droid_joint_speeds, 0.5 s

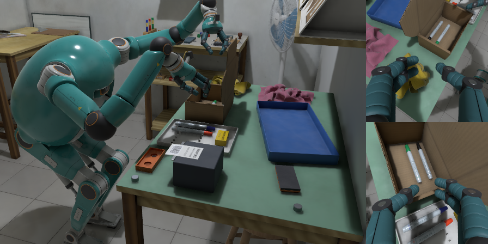R joints 99 57 -20 105 79 -91 74, 605 -99 114, 42 52 -75, 90 -32 29, 27, tips 0 -23 146, 12 21 146, -12 21 146. L joints 108 80 -28 93 108 -89 76, 589 214 186, 32 -56 -76, -87 -50 0, 30, tips 0 24 146, 12 -23 147, -12 -23 147. Torso joints 242. Base. Camera 895 -1217 548, -27 86 -43, 95 30 1

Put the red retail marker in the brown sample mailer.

[-0.24, 0.27, 0.14, 0.39, -0.25, -0.03, 0.67, 0.78, 0.000, 0.000, 0.000, 0.000, 0.000, 0.000, 0.000, 0.000, 0.000, 0.00, 0.00, 0.00, 0.00, 0.00, 0.00, 0.00, 0.76, 0.000, 0.000, 0.000, 0.000, 0.000, 0.000, 0.000, 0.000, 0.000, 0.000, 0.000, 0.000, 0.000]
